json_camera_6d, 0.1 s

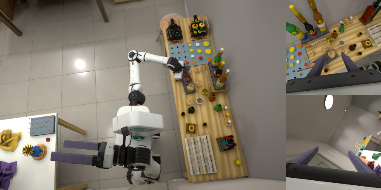R -260 176 682, -99 -12 -11, -10 -3 99, 128. L 327 -113 1556, 53 37 76, -21 93 -31, 69. Base. Camera 1694, -10 -33 -94
{"right": {"position": [-0.260, 0.176, 0.682], "rotation": [0.127, -0.992, -0.018, -0.103, -0.031, 0.994], "gripper": 0.128}, "left": {"position": [0.327, -0.113, 1.556], "rotation": [0.821, -0.006, -0.571, -0.206, 0.930, -0.305], "gripper": 0.069}, "base": [0.000, 0.000, 0.000]}

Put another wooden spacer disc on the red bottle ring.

{"right": {"position": [-0.260, 0.176, 0.682], "rotation": [0.128, -0.992, -0.017, -0.102, -0.031, 0.994], "gripper": 0.128}, "left": {"position": [0.343, -0.067, 1.536], "rotation": [0.803, 0.062, -0.593, -0.284, 0.914, -0.290], "gripper": 0.069}, "base": [0.000, 0.000, 0.000]}
